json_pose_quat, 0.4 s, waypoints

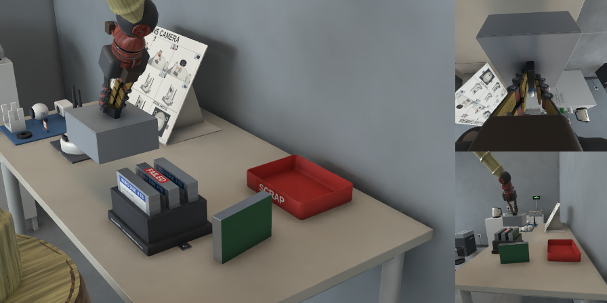R 590 357 228, 13 56 -82, -97 24 2, 15. Camera -270 -753 728, 68 60 -41, 65 -76 -2
{"arm": {"position": [0.590, 0.357, 0.228], "rotation": [0.233, -0.584, 0.753, 0.192], "gripper": 0.015}}

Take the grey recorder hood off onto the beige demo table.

{"arm": {"position": [0.596, 0.379, 0.139], "rotation": [0.238, -0.582, 0.753, 0.193], "gripper": 0.000}}
